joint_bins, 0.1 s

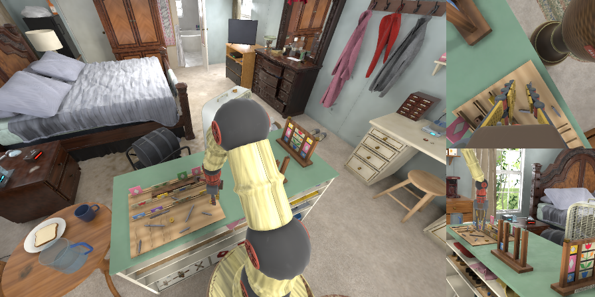R joints 17 7 32 115 -1 26 120, 435 -122 120, -1 -1 -100, -70 72 0, 24. Torso joints 293. Base. Camera 41 138 949, 56 -45 -69, -63 -78 0

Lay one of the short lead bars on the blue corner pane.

122 132 132 127 127 121 141 46 128 128 128 128
